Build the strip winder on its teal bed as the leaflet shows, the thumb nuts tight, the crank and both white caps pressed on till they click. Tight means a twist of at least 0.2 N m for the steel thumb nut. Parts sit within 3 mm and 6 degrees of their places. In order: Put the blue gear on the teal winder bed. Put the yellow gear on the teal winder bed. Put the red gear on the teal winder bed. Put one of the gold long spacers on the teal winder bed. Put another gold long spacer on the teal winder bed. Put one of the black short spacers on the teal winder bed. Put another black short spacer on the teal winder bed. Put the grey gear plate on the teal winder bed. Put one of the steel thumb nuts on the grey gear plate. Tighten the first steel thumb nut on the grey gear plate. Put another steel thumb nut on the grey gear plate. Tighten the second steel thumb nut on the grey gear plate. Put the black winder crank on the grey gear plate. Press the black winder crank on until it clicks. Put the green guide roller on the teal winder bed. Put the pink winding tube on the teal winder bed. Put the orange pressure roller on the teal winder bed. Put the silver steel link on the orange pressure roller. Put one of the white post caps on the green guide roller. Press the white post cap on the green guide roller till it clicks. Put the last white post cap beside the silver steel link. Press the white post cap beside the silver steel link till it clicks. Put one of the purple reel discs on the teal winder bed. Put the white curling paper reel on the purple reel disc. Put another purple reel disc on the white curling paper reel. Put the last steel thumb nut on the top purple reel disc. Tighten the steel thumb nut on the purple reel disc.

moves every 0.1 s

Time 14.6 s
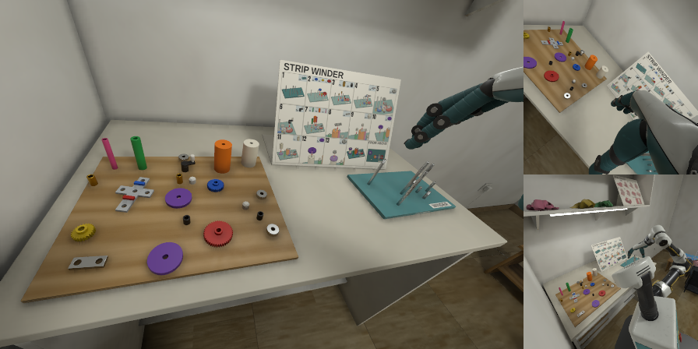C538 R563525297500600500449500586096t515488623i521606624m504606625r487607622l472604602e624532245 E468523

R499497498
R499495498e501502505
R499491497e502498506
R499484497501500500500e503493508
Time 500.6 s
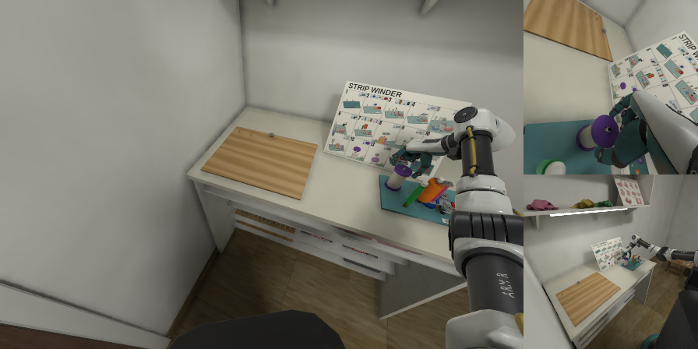C546 R624624376500600500442500581039t515510624i515584626m506544565r490542557l478541552e598584291 E492543

Rm500500503r500500502l500500502
Rt500499500m500500506l500500503
R498495498m500500506r500498506l500499503
R497482499m500500506l500500503
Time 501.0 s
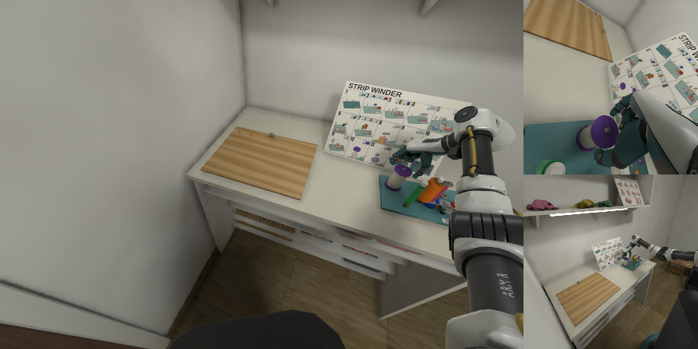C546 R623623376499600500442500581042t515508624i515585626m506544570r490541561l478540555e598584291 E492543

R495469499r500500503l500500502
R485465502m500500503r500500502l500500502
R472472505r500500502
R459488508500499500500
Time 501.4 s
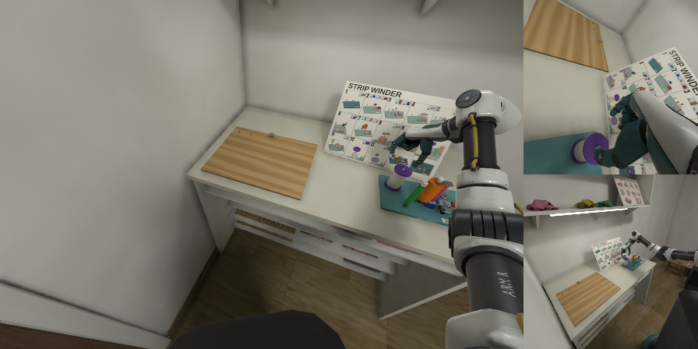C546 R616611378500600500442500581042t515508624i515585626m506544574r490541565l478540558e597584292 E492543

R452501511r500500502l501500501
R449509512
R449510512
R450510511500499500500l500499501
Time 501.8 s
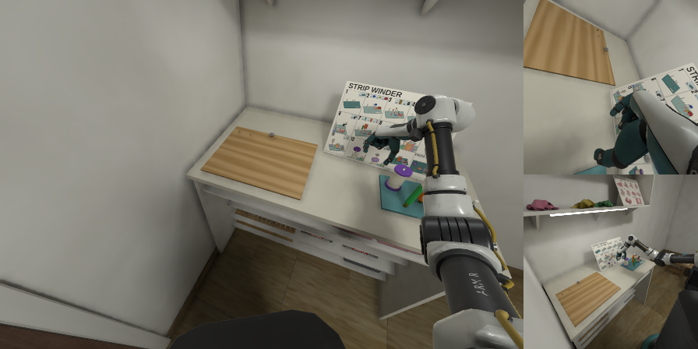C546 R595615384500600500441500581042t515508624i515585626m506544574r490541566l479540559e590592294 E492543

R450509511
R450509512
R450509512
R448509512500499500500
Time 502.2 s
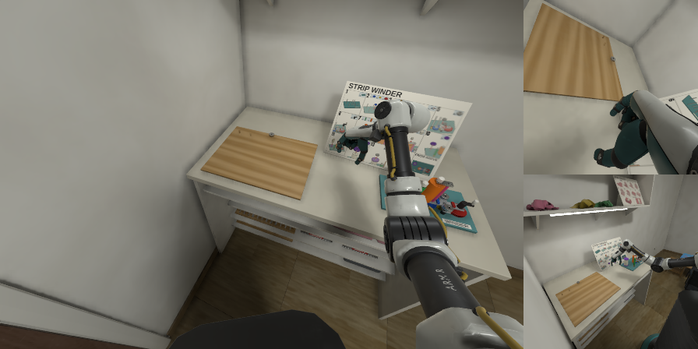C546 R577619388500600500440500580042t515508624i515585626m506544574r490541566l478539559e577599298 E492543

R449509512
R450510512
R451510512
R450509511500499500500
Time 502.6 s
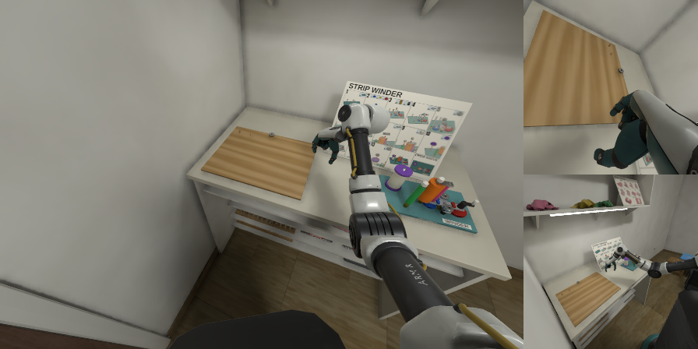C546 R554625395500600500440500580042t515508624i515585626m506544574r490541566l478539559e561602302 E492543

R450509512
R450509512
R449510512
R450509511501499499500
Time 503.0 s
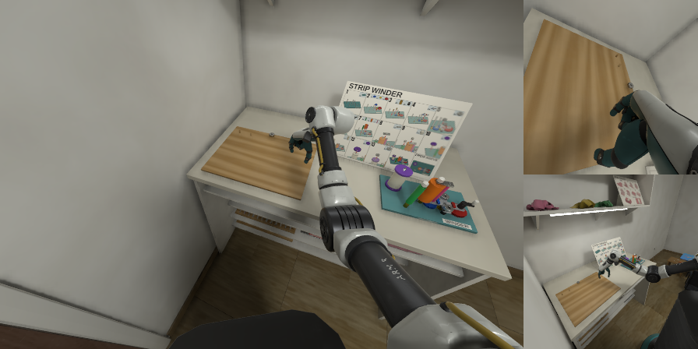C546 R533630400499600499439500579042t515508624i515585626m506544574r490541566l478539559e545600306 E492543

R453509510
R470504506
R489500502
R499498499
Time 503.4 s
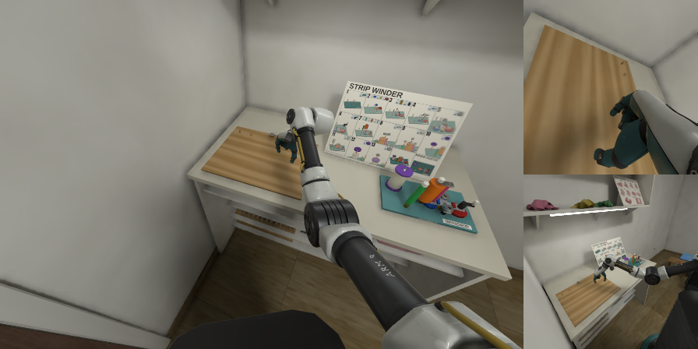C546 R524632403500600500438500579042t515508624i515585626m506544574r490541566l478539559e536598307 E492543

hold
hold
B504500500
B511501500
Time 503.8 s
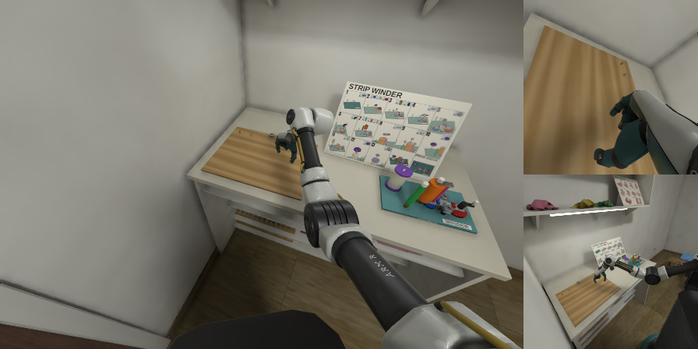C546 R523631403500600500438500579042t515508624i515585626m506544574r490541566l478539559e536598308 E492543

B519501500
B526501500
B533502500
B538503500
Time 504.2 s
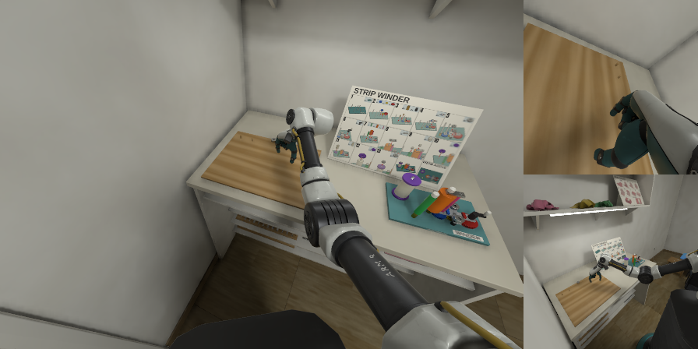C546 R523632403500600500438500579042t515508624i515585626m506544574r490541566l478539559e536598306 E492543

B542503500
B545502501
B545502501
B545503500
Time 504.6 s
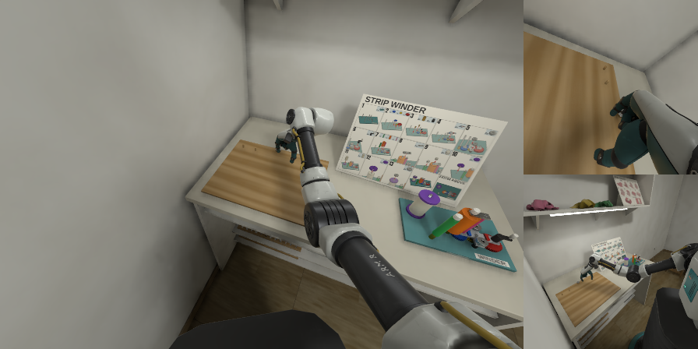C546 R523632403500600500438500579042t515508624i515585626m506544574r490541566l478539559e537598305 E492543

B543503500
B540502500
B535502500
B529502500
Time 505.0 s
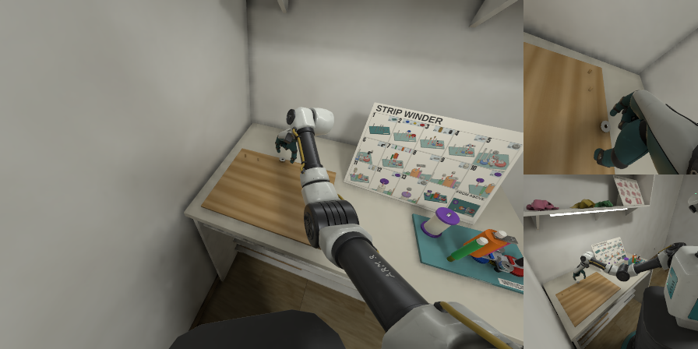C546 R523632402500600500438500579042t515508624i515585626m506544574r490541566l478539559e537598305 E492543

B522501500
B514501500
B506501500
hold
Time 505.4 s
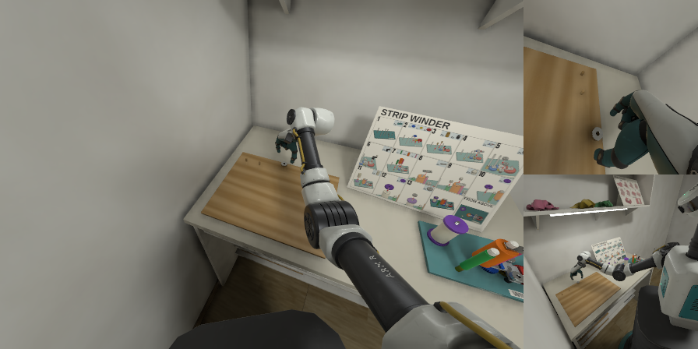C546 R523632402500600500438500579042t515508624i515585626m506544574r490541566l478539559e536598306 E492543

hold
hold
hold
R499504501t500505500i500496500
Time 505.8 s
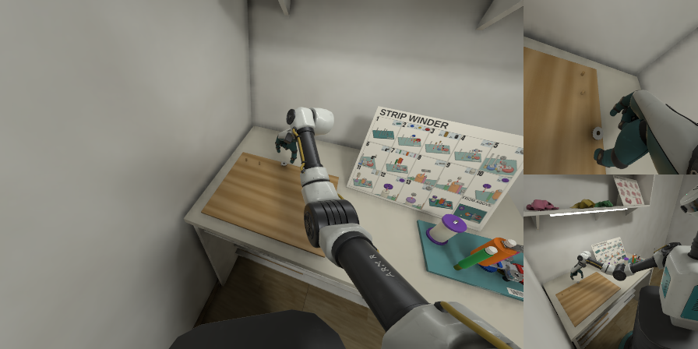C546 R523632403500600500438500579042t515508624i515585626m506544574r490541566l478539559e536598307 E492543

R499507502t500512500i500489500
R499510502t499512500i500489500
R500511502t499502500i500498500l501500500
R500516501t500506499i501494499m500500498r500500498l501500498
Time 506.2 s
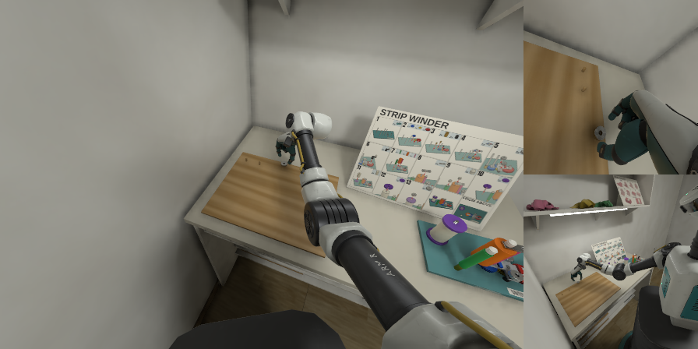C546 R523637404500600500438500579028t515517624i515576626m506544574r490541566l479539559e536597308 E492543

R500519501t500502500i500497500m500499500r500499500l501500500
R499518500i500497500m500500501
R499512499t500501500i500497500m500500501l500500501
R499505499i499500500
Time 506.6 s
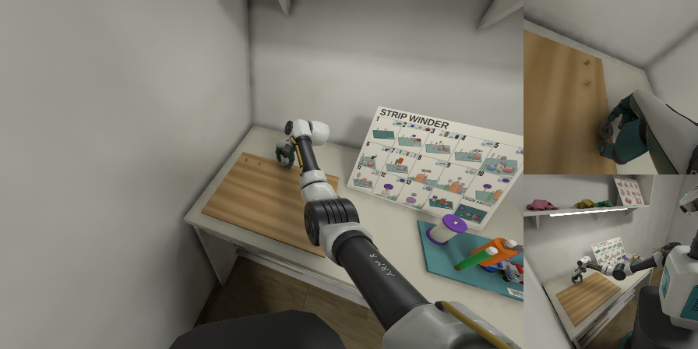C546 R523644404500600500438500579022t515521624i515572625m506543574r490540566l479539559e536597308 E492543

Rr500501500
hold
Ri500502500
Rt500503501i500495500
hold
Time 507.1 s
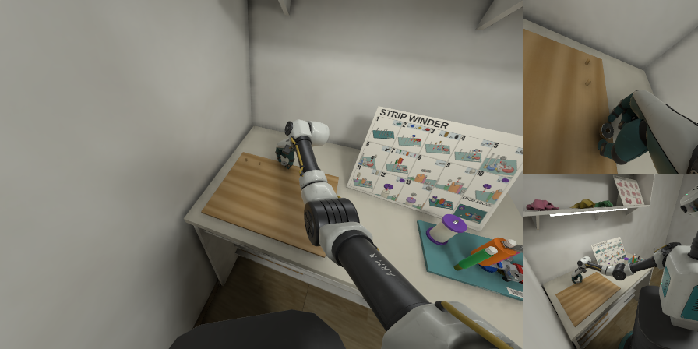C546 R523644405500600500438500579021t515522624i515571625m506544574r490540566l479539559e536597308 E492543

Rt500504500
Rt500505500i500494500
Rt500506500i500493500
Ri501493500
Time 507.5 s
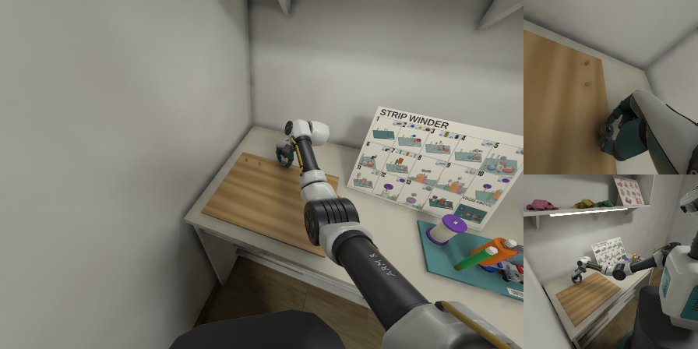C546 R523644405500600500438500579014t515527625i515568626m506544574r490540566l479539559e536597308 E492543

Rt500505500i501491499
Rt500500499i501490499
Rt500503499i501492498
Rt501508498i502489497m500500498r500500498l500500499
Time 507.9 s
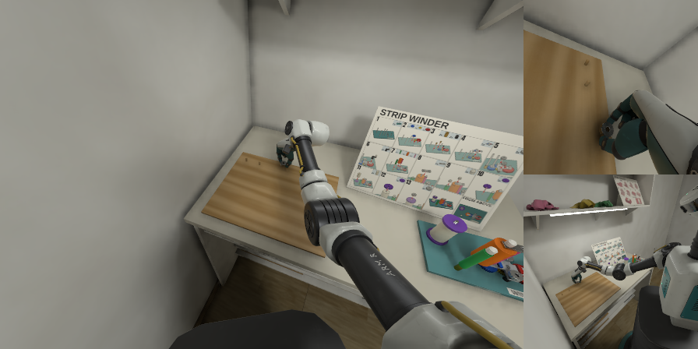C546 R523644405500600501438499579012t515528625i515565627m506544574r490540566l479539559e536597308 E492543

R500498497t501513497i502488496m500500497r500500497l501500497
R500484497m500500497
R499467498m500500497r500500497
R499456500m500500497r500500497l500500498
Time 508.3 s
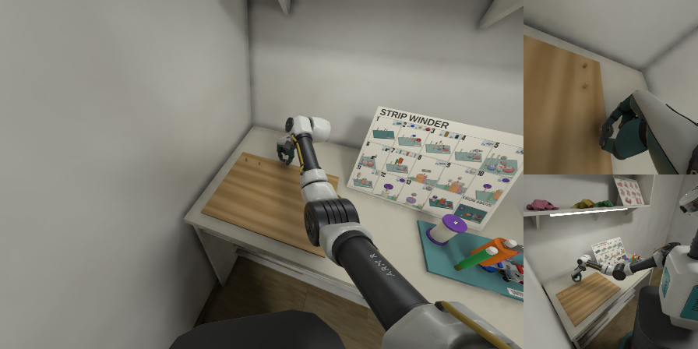C546 R523638404500600500438500579011t515528625i515564626m506544571r490540563l479539557e536597308 E492543

R499455499m500500497l500500498
R503456497m500500497r500500497l500500498
R509456496500499500500m500500497l500501498
R521461492499497500500m500500497r500501497l500501498
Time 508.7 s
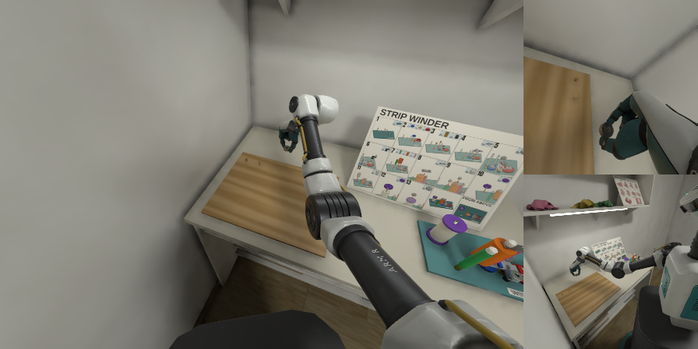C546 R525621404500600500438500578011t515529625i515564626m507544567r490540560l479540554e537593310 E492543

R534468488499495500500
R545478484500494500500m500500497r500501498l500501498
R551485482500494500500
R553489481499493500500
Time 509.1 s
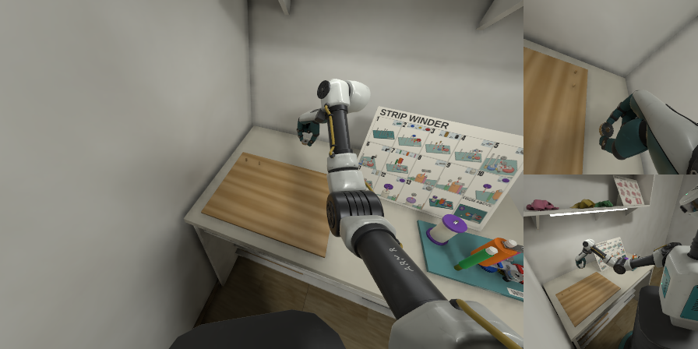C546 R543611398501600500432500574011t515529625i515564626m507544564r490541557l478541552e550593310 E492543

R552489482500493500500t502512497m500501499r499501499l500501499
R553489482500493500500
R553489481499493500500
R553489481499493501500
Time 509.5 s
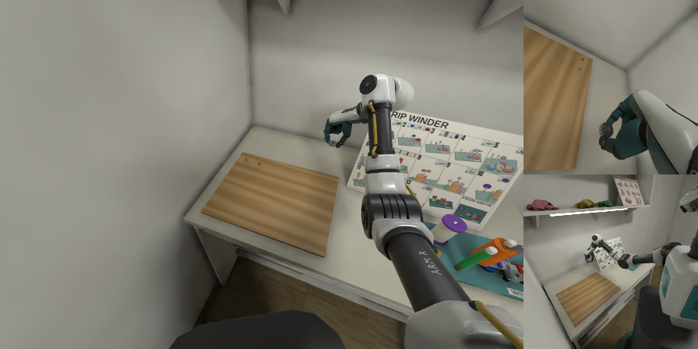C546 R565607391501600500425501566011t516529625i515564626m507545563r490542556l478542551e568591307 E492543

R553489481500493501500
R553489481500493500500
R553488481500493500500
R552489482500494500500
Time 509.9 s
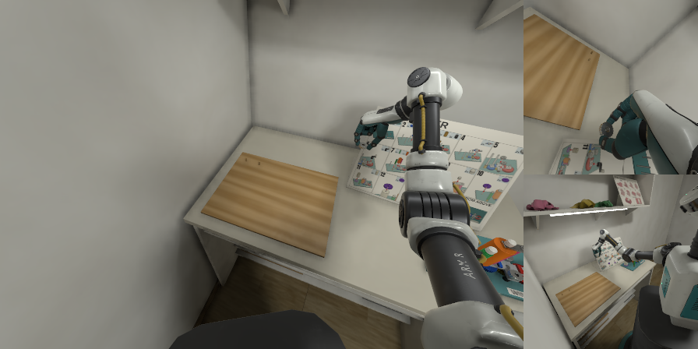C546 R587603384500600500419500558011t516529625i515564626m507545563r490542556l478542551e582584303 E492543

R552489482500494500500
R551489482500494499500
R547489483500494499500
R531492487500495500500
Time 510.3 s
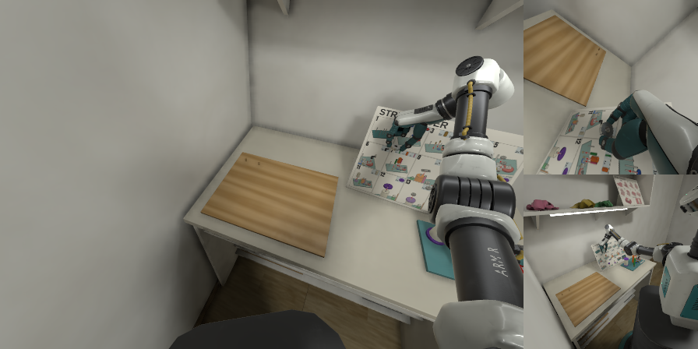C546 R608600377500600500414500551011t516529625i515564626m507545563r490542556l478542551e590572303 E492543

R511495493
hold
R497498498
hold
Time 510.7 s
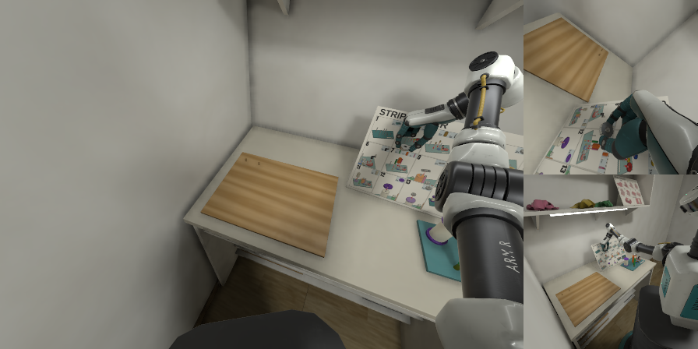C546 R612599376499600500413500549011t516529625i515564626m507545563r490542556l478542551e590567304 E492543

R499498497 B493501494
B479503482
B463505469
B452506460
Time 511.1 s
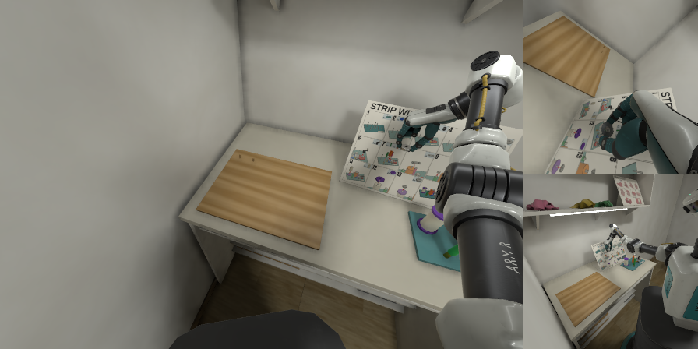C547 R612600375500600499413500549011t516529625i515564626m507545563r490542556l478542551e591568300 E492543

B448507457
B451507459
B462506467
B479503481
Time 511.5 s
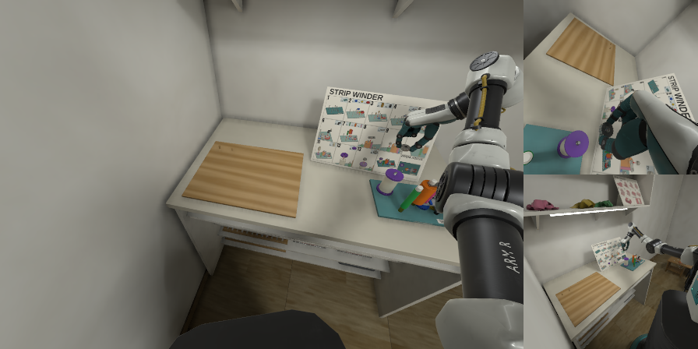C546 R612598377499600501413499549011t516529625i515564626m507545563r490542556l478542551e589568307 E492543

hold
hold
hold
hold
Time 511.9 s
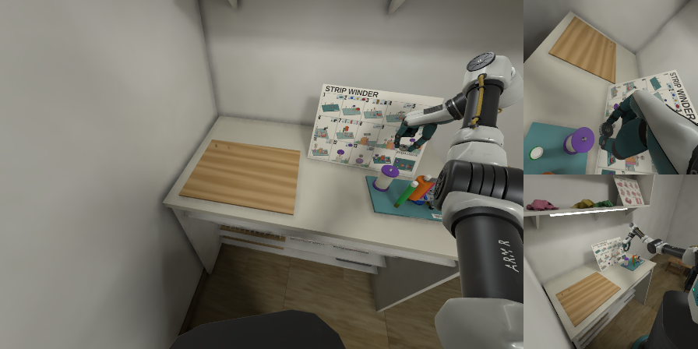C546 R612600376500600499413500549011t516529625i515564626m507545563r490542556l478542551e590567303 E492543

hold
hold
hold
hold
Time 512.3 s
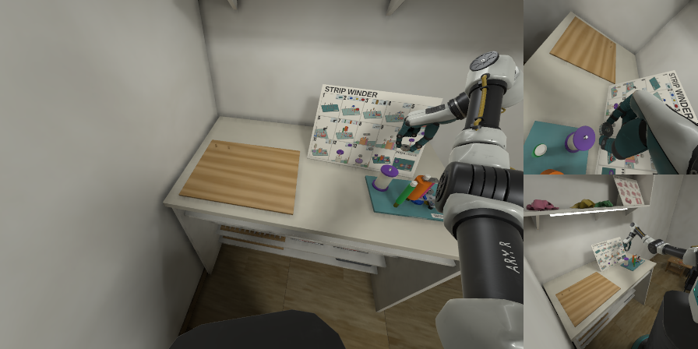C546 R612599376500600500413500549011t516529625i515564626m507545563r490542556l478542551e590567305 E492543

hold
hold
R498512496
R499528495
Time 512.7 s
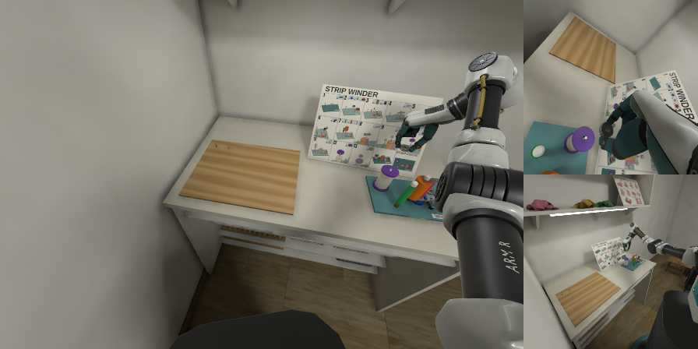C546 R612601376500600500413500549011t516529625i515564626m507545563r490542556l478542551e590569304 E492543

R499539495
R499536497
R498523498
hold
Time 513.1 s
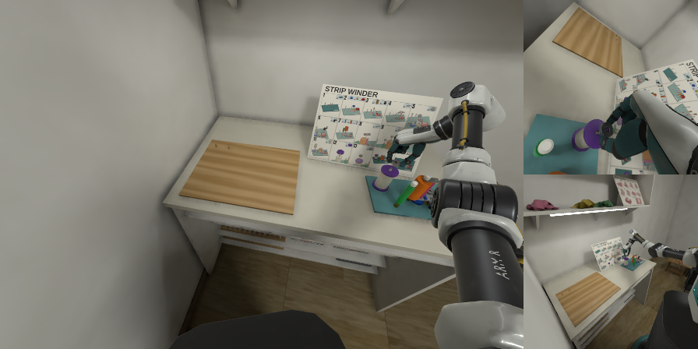C546 R612616376500600500413500549011t516529625i515564626m507545563r490542556l478542551e590575302 E492543

hold
hold
hold
hold
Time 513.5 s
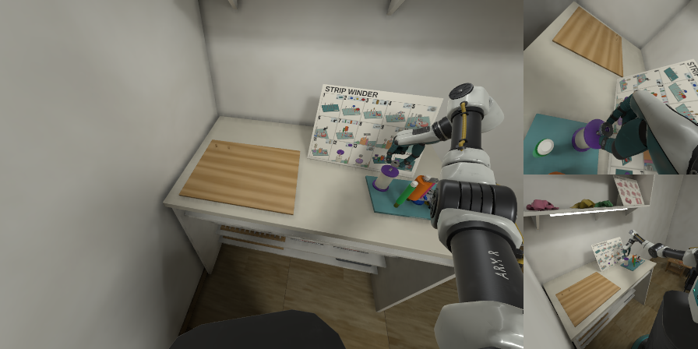C546 R612616376500600500413500549011t516529625i515564626m507545563r490542556l478542551e590575302 E492543

R498503497
R498508497501501499500
R498510497
R499508497
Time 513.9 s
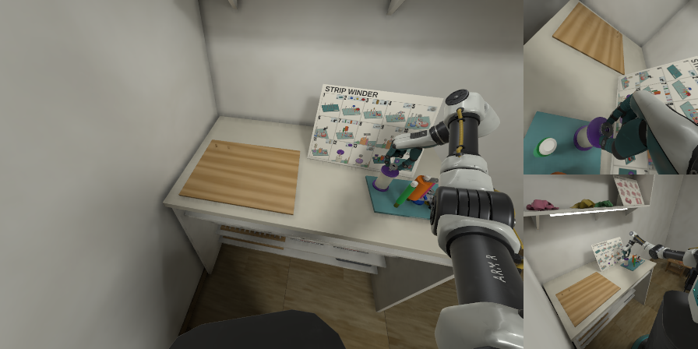C546 R612619376501600500413500550011t516529625i515564626m507545563r490542556l478542551e591578300 E492543

R498504498
hold
hold
R499498497500510500500t502515496i502487497r500501500
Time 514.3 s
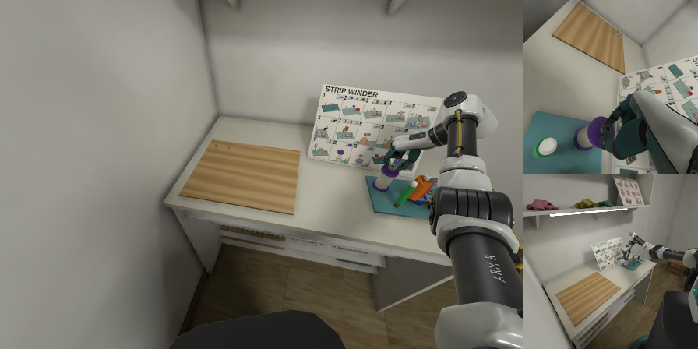C546 R612620376500600501414500550011t516529625i515564626m507545563r490542556l478542551e591579300 E492543

R499498497500519500500t502519494i503483495
R499499497500524500500i503482494
R499499498500525500500i503481494
R499498498500530500500
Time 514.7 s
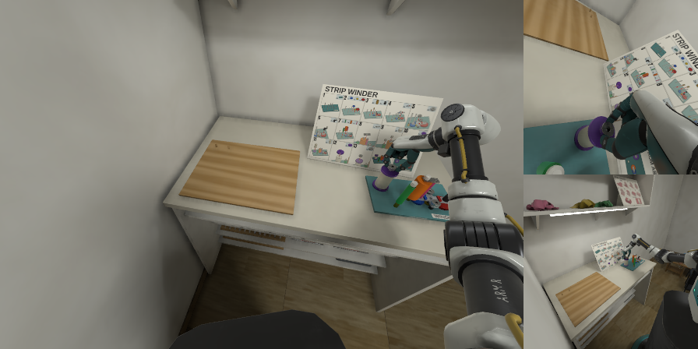C546 R612620376501600500436501577010t514530624i516564626m507545563r490543556l478542551e597589289 E492543

R499498498500538500500
R499499497500543500500
R498499497500545500500
R498499498500548500500t505518494
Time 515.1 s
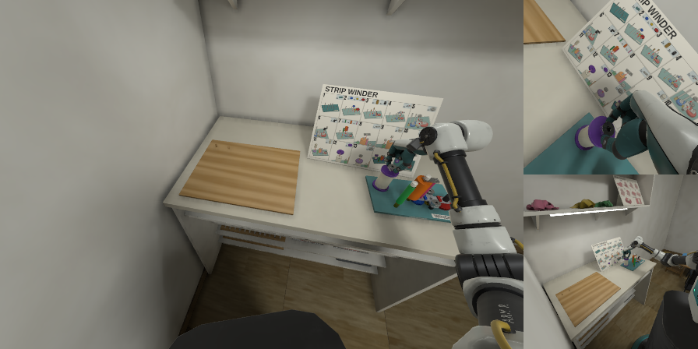C546 R612620375500600499492501600010t514531624i517565626m507545563r490543556l478542551e602596277 E492543

R499499498500550500500
R499498498500552500500
R498498498500554499500
R498499499500556499500
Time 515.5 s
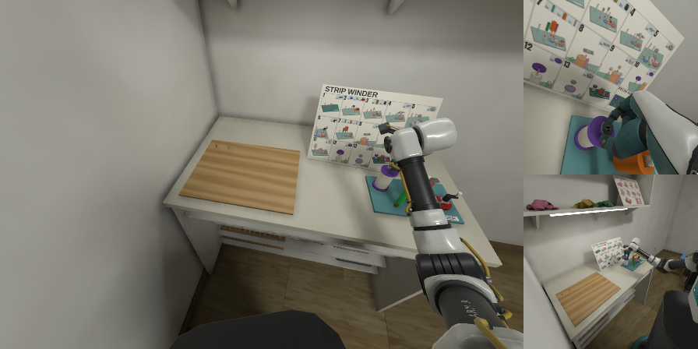C546 R612620375500600500562500578010t516531624i517565626m507545563r490543556l478542551e590606281 E492543

R498499499499555499500
R498498499499555499500
R498498499499555499500
R498498499499554499500
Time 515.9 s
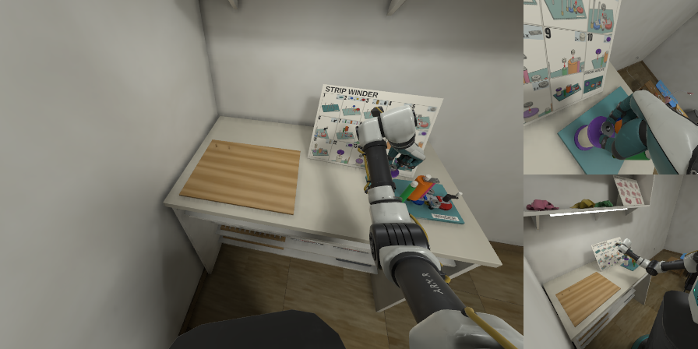C546 R612620375500600500599500512010t516530624i517564626m507545563r490543556l478542551e571604297 E492543

R498498499499547500500
R498498498499540500500
R499498498499535499500
R499498499500525499500
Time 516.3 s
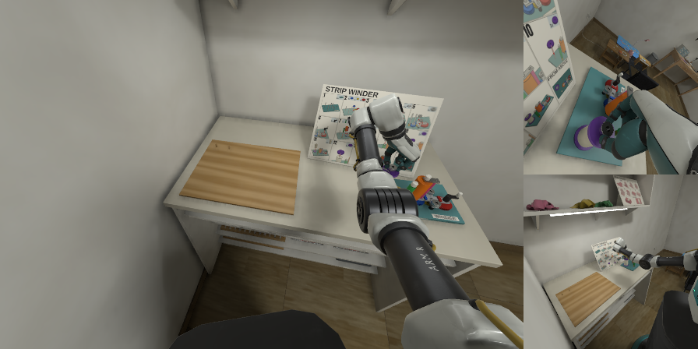C546 R612620375500600499590500457010t516530624i517564626m507545563r490543556l478542551e563589310 E492543

hold
R499498498500502500500t504518495i501481494r500501499
hold
Rt504517495i502483495
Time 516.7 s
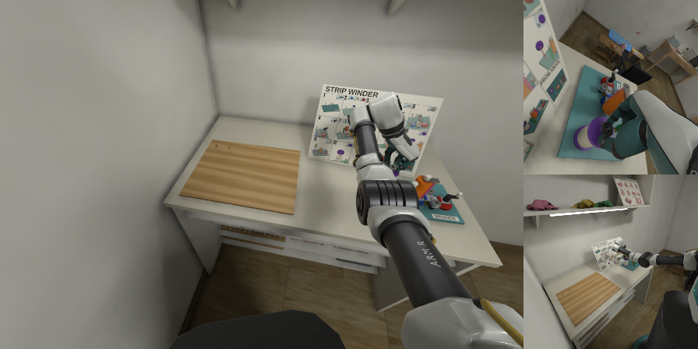C546 R612620375500600499588500453010t518529625i515564626m507545563r490543556l478542551e562585312 E492543

R499498498500498500500t500508498i501493498
R499498498500496500500t498500500i501501500r500499500
R499498499500487500500t498498500i501503500
R499497499500474500500t498496500i501504500
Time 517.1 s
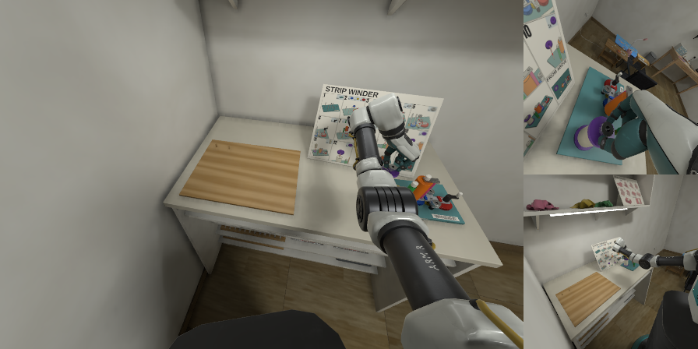C546 R612620375500600499594500465014t517528625i516567626m507545563r490543556l478542551e563589310 E492543

R500497498500466500500t498492499i500507499m500499504r500500503l500499501
R500497498501459500500t499494500m500498507r500499504l501498505
R500498499501451501500t499497500i499503500m500499508r500497504l500498504
R499498499500444500500i499500500m500500506r500498505l501498504
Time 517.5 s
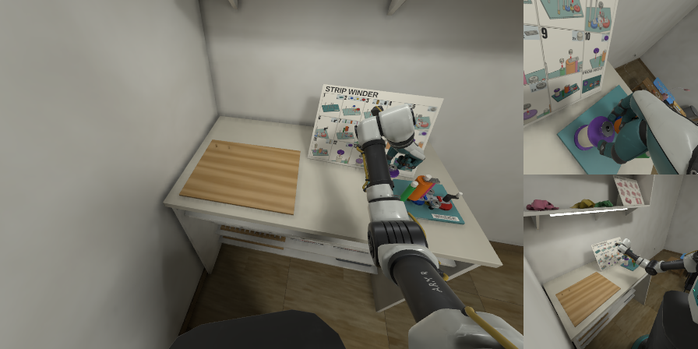C546 R612620375500600499596500528022t515521624i515573626m507543570r490540560l478540555e570603298 E492543

R499497500500441500500t500501500m499500505r500500504l501499504
R499497500500441500500i500499500r500500504l501500504
R499497499501442501500i500499500
R499498499501442501500r500500502l500500502
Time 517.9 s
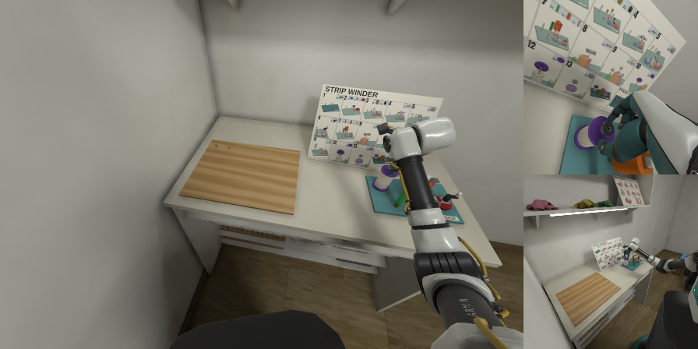C546 R612620375501600499542500591021t515522624i515572626m506543574r490540565l479539559e589606282 E492543

R499498499501446501500
R499497499500450502500r500500501
R500497499500453502500
R500497500501455502500
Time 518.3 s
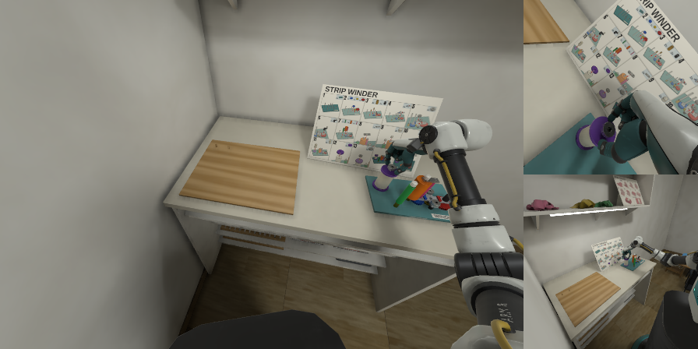C546 R611620375501600499472501596020t515522624i515572626m506543574r490540566l479539560e601596278 E492543

R500498500501458501500
R500498499501461501500
R500498499500464500500
R499497498500469500500
